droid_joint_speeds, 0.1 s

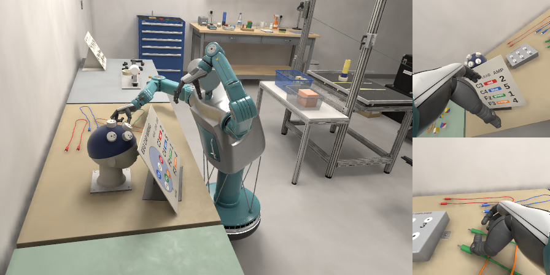R joints 113 75 -86 134 42 -60 123, 616 -239 39, 40 57 -72, 82 -57 0, 16, tips 17 25 107, 17 69 108, 6 44 74. L joints 167 45 -69 108 111 -115 70, 428 194 327, 0 0 -100, -100 0 0, 96, tips 15 12 123, 21 -106 124, 4 -106 125. Torso joints 34. Base. Camera 1028 1351 793, -47 -76 -45, -87 49 8

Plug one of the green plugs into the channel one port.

[-0.20, -0.24, -0.16, -0.22, -0.44, 0.02, 0.34, 0.83, 0.000, 0.000, 0.000, 0.000, 0.000, 0.000, 0.000, 0.000, 0.000, 0.01, -0.01, 0.00, 0.00, 0.01, 0.00, 0.01, 0.00, 0.000, 0.000, 0.000, 0.000, 0.000, 0.000, 0.000, 0.000, 0.000, 0.001, 0.000, 0.000, 0.00]
